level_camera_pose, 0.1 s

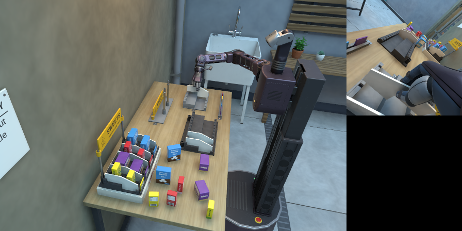R 204 859 1514, -2 100 -7, -21 -7 -97, 0, tips 13 34 104, 19 45 105, 7 44 105, -8 34 48, -17 32 48. Base. Camera 965, 2 58 81, 100 -4 0
R551715629498600493479493403000t500500500i500500500m500500500r500500500l500500500 B500500500

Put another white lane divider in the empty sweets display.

R551708619498600493479493403000t503521489i498491495m496488494
